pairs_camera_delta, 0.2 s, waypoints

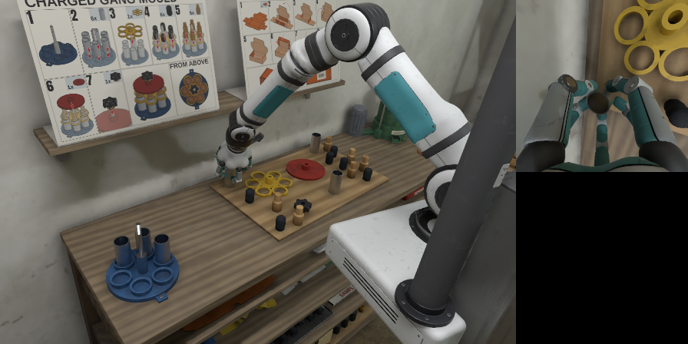R -90 -5 1257, -19 48 85, -24 82 -52, 35, tips 0 -25 146, 23 -8 146, 16 21 146, -14 20 146, -23 -7 146. Base. Camera 723, 7 -85 -52

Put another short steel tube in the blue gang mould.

position x=-12 y=-3 z=-29 rotation rx=+0.1 ry=-0.1 rz=+0.0 grip=-15 thumb thumb_x=+0 thumb_y=+9 thumb_z=-4 index index_x=-12 index_y=+4 index_z=-6 middle middle_x=-9 middle_y=-11 middle_z=-6 ring ring_x=+8 ring_y=-11 ring_z=-6 little little_x=+13 little_y=+4 little_z=-6 | base forward=+0 left=+0 turn_left=+0.0
